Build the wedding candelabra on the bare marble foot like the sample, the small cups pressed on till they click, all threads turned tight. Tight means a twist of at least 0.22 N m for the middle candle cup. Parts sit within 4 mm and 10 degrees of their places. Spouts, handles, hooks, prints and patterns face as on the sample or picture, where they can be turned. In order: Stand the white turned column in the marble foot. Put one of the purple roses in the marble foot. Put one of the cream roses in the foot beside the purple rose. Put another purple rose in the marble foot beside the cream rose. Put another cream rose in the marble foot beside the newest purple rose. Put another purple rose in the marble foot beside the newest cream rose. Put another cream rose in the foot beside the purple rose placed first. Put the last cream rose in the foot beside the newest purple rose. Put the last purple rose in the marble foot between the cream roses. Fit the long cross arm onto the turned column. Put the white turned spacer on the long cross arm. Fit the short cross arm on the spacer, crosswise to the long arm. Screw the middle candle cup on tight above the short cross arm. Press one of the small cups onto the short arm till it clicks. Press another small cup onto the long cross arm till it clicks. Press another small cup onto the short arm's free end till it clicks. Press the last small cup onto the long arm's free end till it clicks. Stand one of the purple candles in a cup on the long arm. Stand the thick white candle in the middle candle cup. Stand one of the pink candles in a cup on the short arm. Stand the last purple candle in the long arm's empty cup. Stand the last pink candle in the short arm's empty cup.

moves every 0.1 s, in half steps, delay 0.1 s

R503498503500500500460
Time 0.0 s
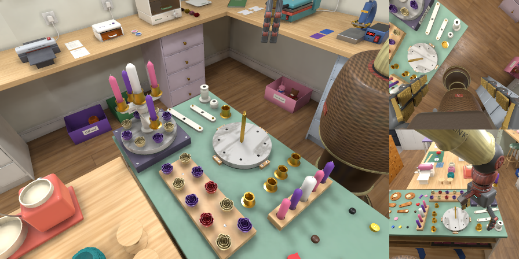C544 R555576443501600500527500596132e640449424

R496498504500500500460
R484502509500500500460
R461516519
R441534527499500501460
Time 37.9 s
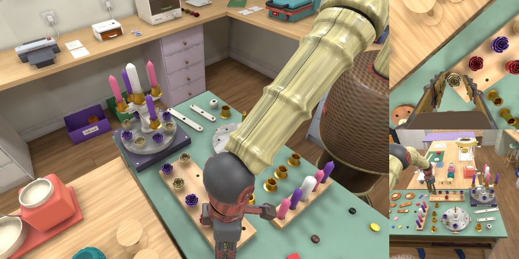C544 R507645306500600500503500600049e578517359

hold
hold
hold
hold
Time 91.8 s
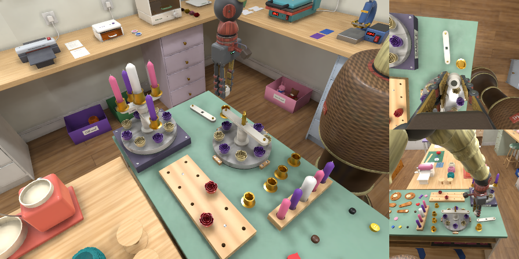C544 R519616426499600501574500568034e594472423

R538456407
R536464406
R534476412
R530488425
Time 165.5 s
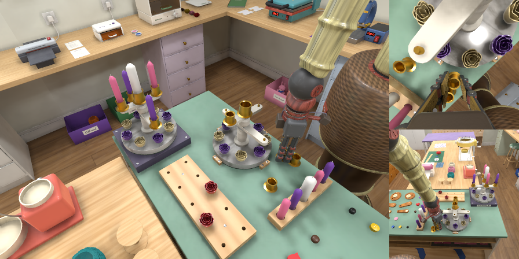C544 R564651378500600500517500599028e597484393

R503444503500498500500
R500416508500490500500
R500396518500480500500
R495388530500474500500
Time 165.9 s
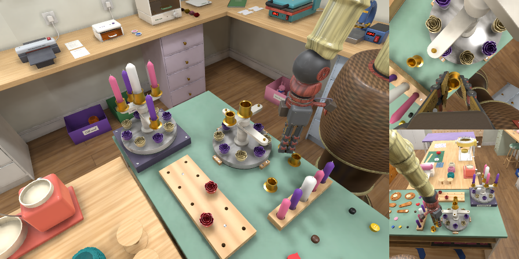C544 R563637380499600500512500599028e605476397

R491392543501472499500
R482400553501472499500
R474406562501474499500
R463416569503474500500
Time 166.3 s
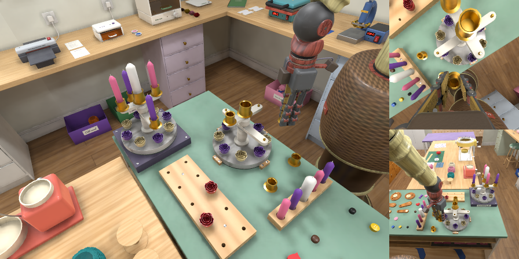C544 R560615389499600499491501600028e619462407

R452428575503474500500
R436450574503474500500
R420472571503474500500
R408500557503472500500
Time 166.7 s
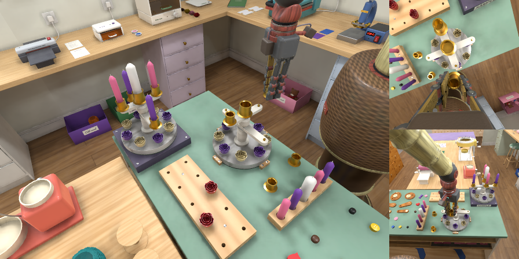C544 R548602404500600499472501596028e622458414

R403524545501472501500
R407544529500474503500
R415554517500474503500
R432556506502478504500
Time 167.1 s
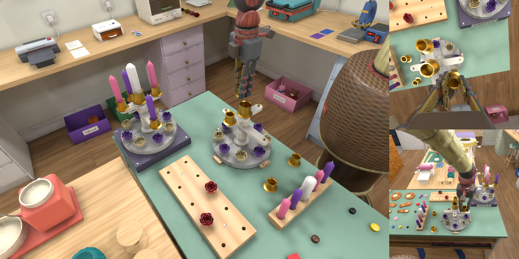C544 R528609412501600499453501588028e606465417

R449550500502482504500
R470538497500486503500
R486524501
R496510502
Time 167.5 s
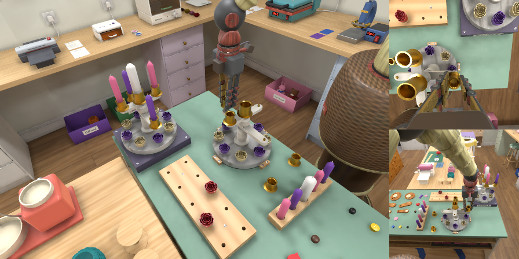C544 R518619412500600500443500582028e593475416

R501500501500498500500
hold
R501496501
hold
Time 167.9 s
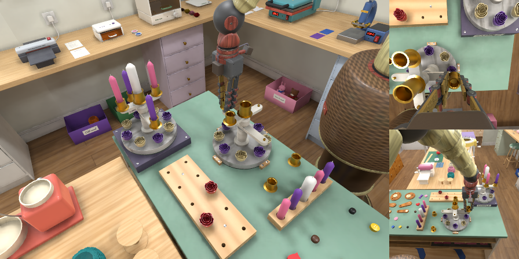C544 R517620412500600500442500582028e591476416

hold
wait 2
R504498501
R504502501
R504504501
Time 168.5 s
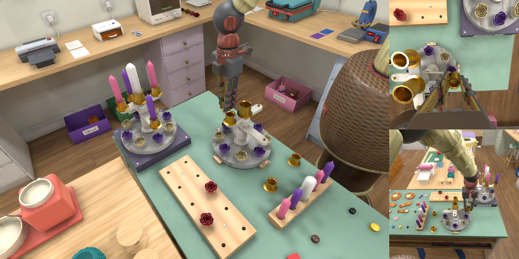C544 R517621412500600500442500582028e591476416

R501506501
R501508501
R501508501
R504506501
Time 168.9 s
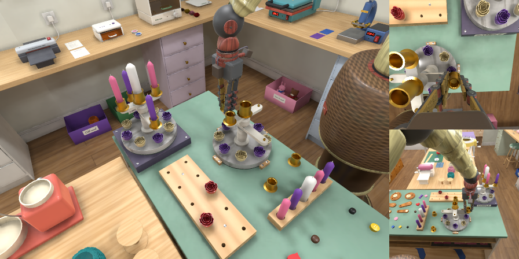C544 R517623412501600500442501582028e590477416

R503506503
R501508501
R501512501
R501516501
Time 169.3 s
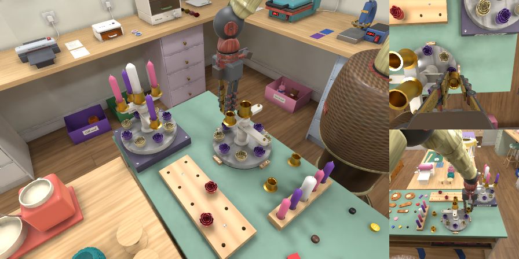C544 R517624412500600500442500582028e589478416

R501522501
R501524501
R501530501
R501534501
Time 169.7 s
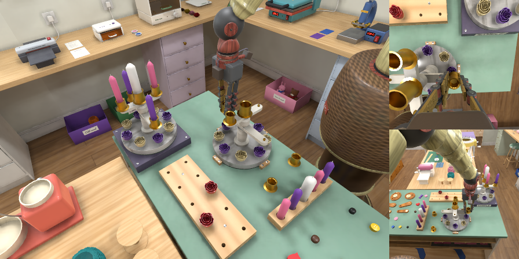C544 R518624412501600500442500582028e588479416

R499498501
R501498501
hold
hold
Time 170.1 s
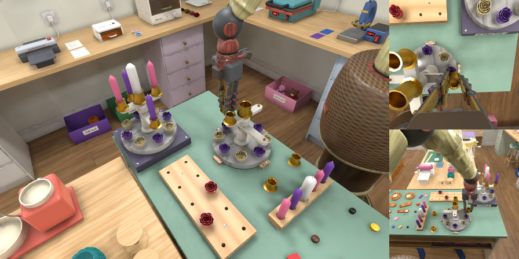C544 R518624412501600500442501582028e589478416

hold
hold
R501496501
R501492501
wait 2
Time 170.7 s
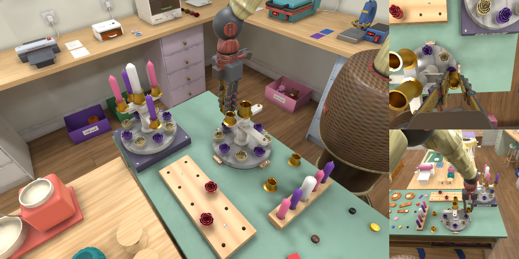C544 R518624412501600500442500582028e589478416

R501494501500500503511
hold
hold
hold
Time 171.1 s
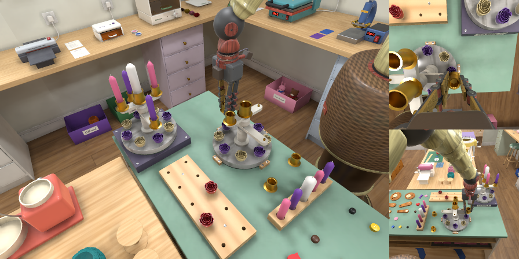C544 R518624412500600500442500582028e590478416

hold
hold
hold
hold
hold
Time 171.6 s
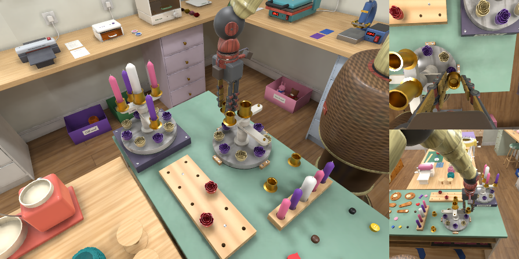C544 R517624412500600500442500582039e590478416

R504486501500500500515
R503472503
R501458501
R506450503
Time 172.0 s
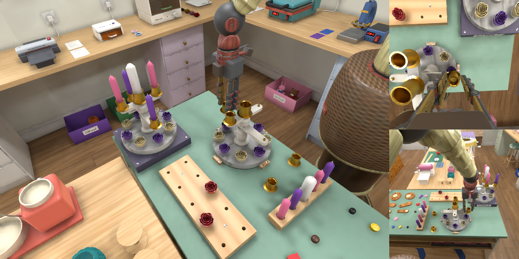C544 R517620412500600500442500582040e591476416

R520452507
R540460512
R566464516
R590464516
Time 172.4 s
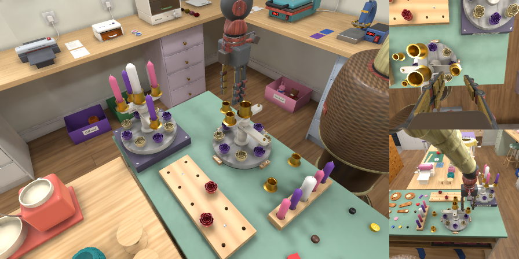C544 R523611414499600500442500581054e598470417

R602472509
R607484497
R604502480
R597514466
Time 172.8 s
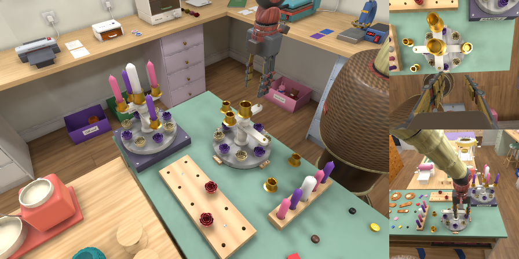C544 R545607414499600500442499582054e615461418

R588528453
R578540443
R564550434
R551554428
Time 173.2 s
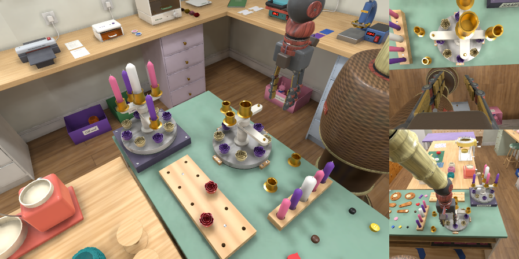C544 R563614403499600501442499582054e624460414

R540560423
R531562423
R523564424
R516564426496500499500
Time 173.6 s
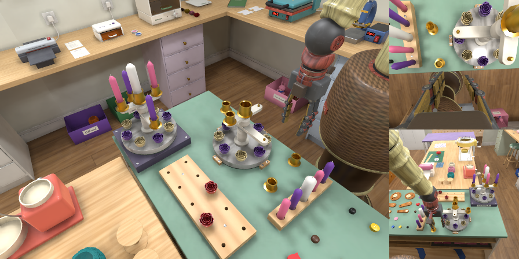C544 R571628387500600502442499582054e618465405

R509556439
R505546453
R500532470
R502520486
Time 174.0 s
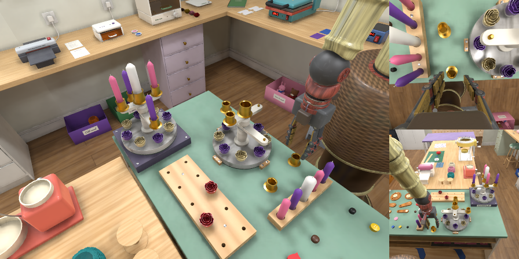C544 R572640374500600501442500582054e610474394

R501508496
hold
hold
hold
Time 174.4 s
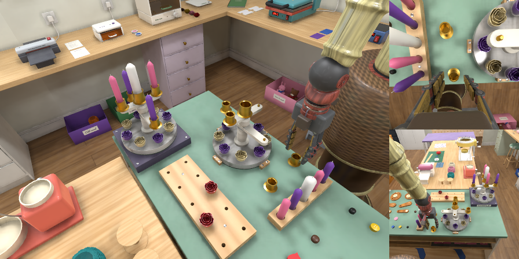C544 R572642373500600500442500582054e608476392

hold
R501516499500500500465
R501534499
R500540500
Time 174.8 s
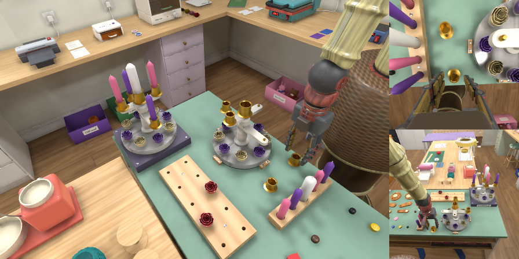C544 R572645373501600500442500582054e607477392

R500534500
R504522501
R504508501
hold
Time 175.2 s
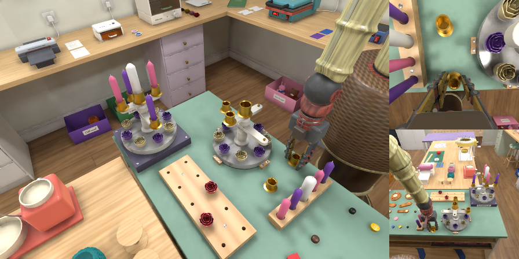C544 R572652372501600500442500582034e602483389

R501498501
hold
hold
R501476501
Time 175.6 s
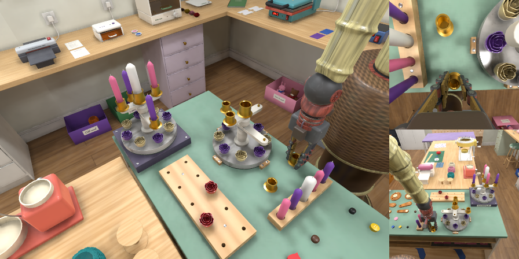C544 R572652373500600500442500582028e601483389

R500452503
R493432510
R486422522
R472412531
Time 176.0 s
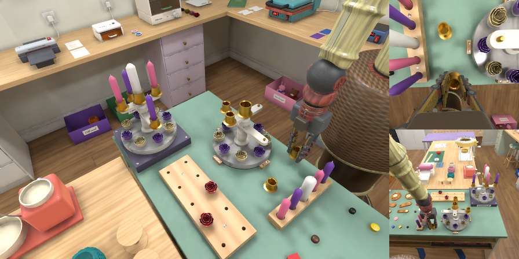C544 R571642374500600500442500582028e606477392

R464406540
R459406546
R453408549
R449414554
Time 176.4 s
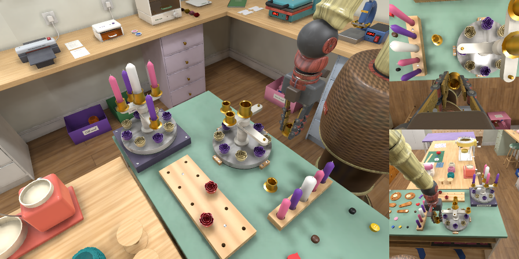C544 R563622382500600499442501582028e615466402

R446420557
R444430560
R442444561
R451474555
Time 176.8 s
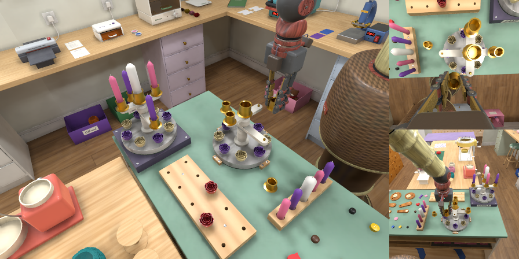C544 R550607394501600499442501582028e620460410

R463502542
R479516524503500503500
R492516512
R500508503
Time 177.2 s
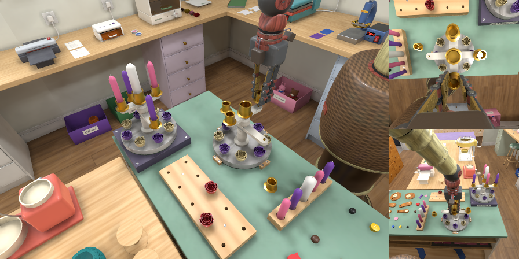C544 R543608402500600500442500582028e615462413

hold
hold
hold
hold
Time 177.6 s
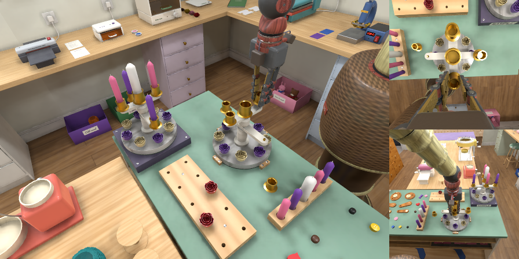C544 R543609402500600500442500582028e614462413

hold
R503498500
R503500500
R503504500
R504508501
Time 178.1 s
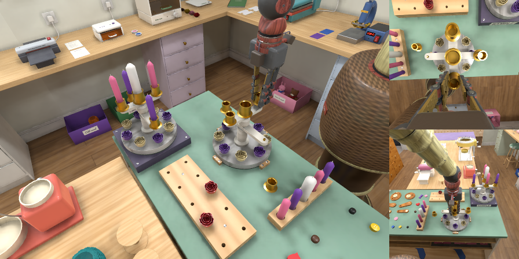C544 R543609402500600500442500582028e614463413

R504508501
R503506503
R501506501
R503508503
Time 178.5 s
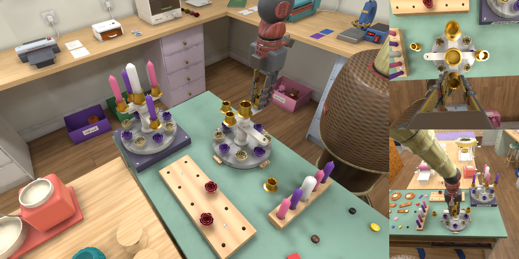C544 R543611402500600500442500582028e612463413

R503510503
R503512503
R503516503
R504522501
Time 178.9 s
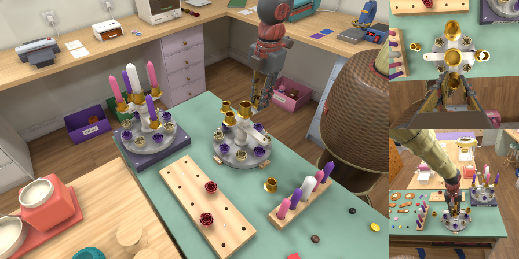C544 R543612402500600500442500582028e611464413

R504526501
R504530501
R503532503
R501498501500500500500
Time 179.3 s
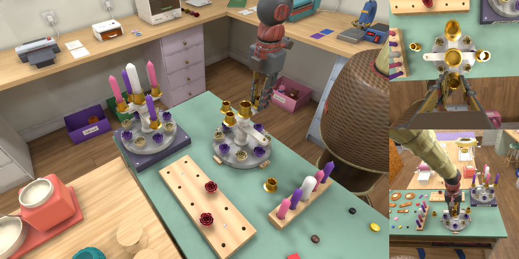C544 R543613402500600500442500582028e610465412

hold
hold
hold
hold
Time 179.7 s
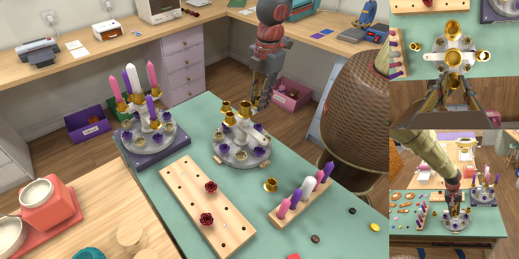C544 R543613402501600500442500582028e611464412

hold
R503494503
R503492503
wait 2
R503492503499500501511
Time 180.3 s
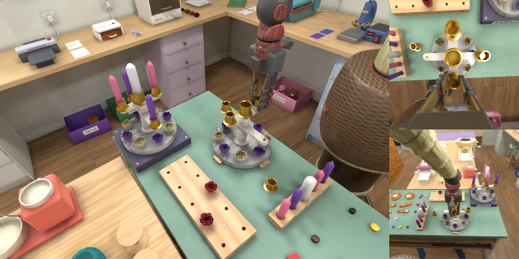C544 R543613402501600500442500582028e611464413

R503494503
hold
hold
hold
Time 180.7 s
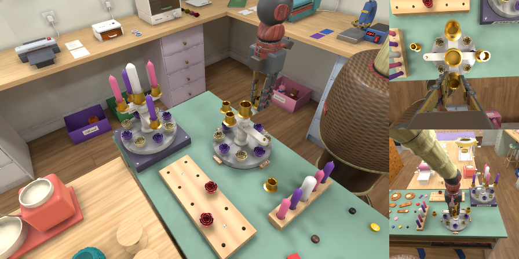C544 R543613402500600500442500582029e612464413

hold
hold
hold
R504488501500500500515
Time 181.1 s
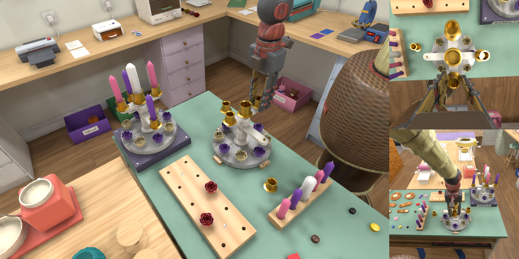C544 R543612402500600500442500582039e612464413

R504476501
R504458501
R504446498
R511442485
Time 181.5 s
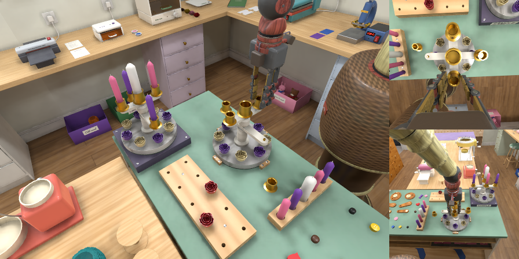C544 R543608402500600500442500582041e615462413

R521448465
R530472433
R533496409
R529524399
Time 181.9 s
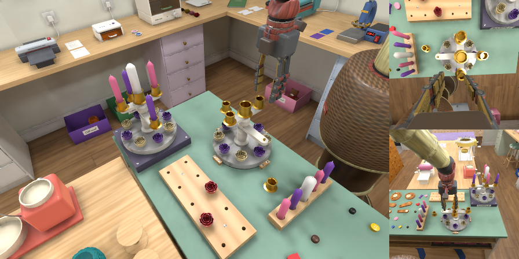C544 R547598394499600500442500582054e623458411

R519542401
R509558406
R504566412
R498576418
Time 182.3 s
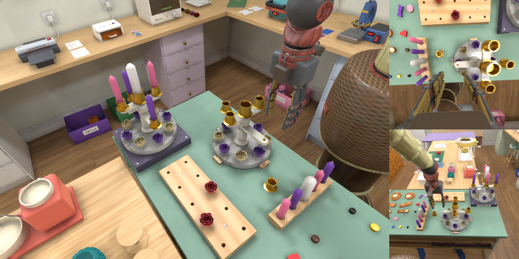C544 R551607372500600501442499582054e618462401

R493582427
R491590438
R489592447
R491584462
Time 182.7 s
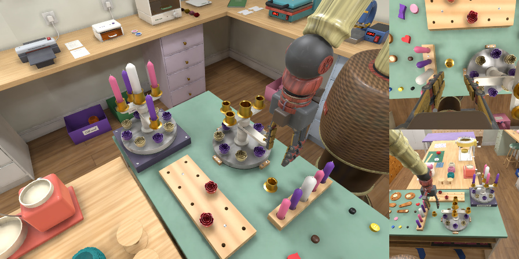C544 R549625356500600501442500582054e606473389

R495570479
R498548493
R500530500
R501512501
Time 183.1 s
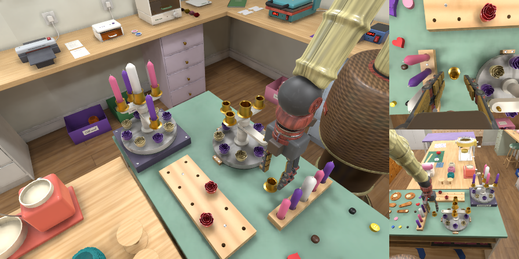C544 R547640350501600501442500582054e598484381

hold
hold
hold
hold
R500516500500500500464
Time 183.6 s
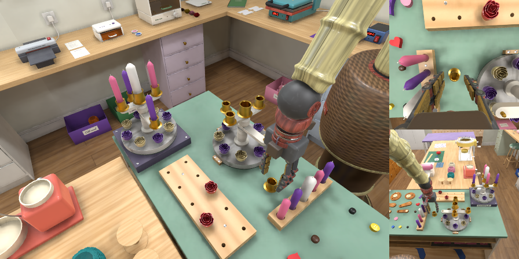C544 R547642350500600500442500582054e597485381

R499536501
R500542503
R500534500
R501520501
